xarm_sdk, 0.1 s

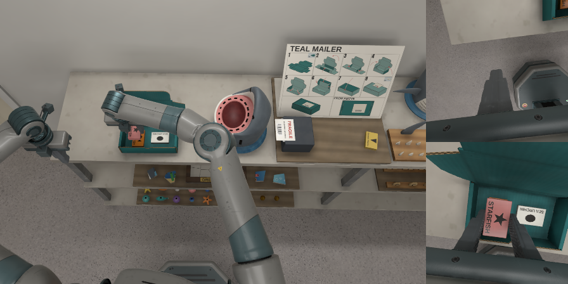R 675 186 89, 17 0 -99, 1 -100 0, 44. L 528 392 161, 0 0 -100, 1 -100 0, 0. Base. Camera 96 -105 1230, 42 0 -91, 0 -100 0
right.set_servo_cartesian([674.7, 186.4, 89.4, -180.0, -9.8, 0.3])
right.set_gripper_position(295)
left.set_servo_cartesian([528.1, 392.1, 161.0, 179.7, -0.1, 0.8])
left.set_gripper_position(0)
base.move(0.0, 0.0, 0.0)

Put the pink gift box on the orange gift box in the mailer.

right.set_servo_cartesian([674.9, 186.2, 62.1, -179.9, -9.8, 0.3])
right.set_gripper_position(276)
left.set_servo_cartesian([528.1, 392.6, 160.6, 179.7, -0.1, 0.8])
left.set_gripper_position(3)
base.move(0.0, 0.1, 0.0)
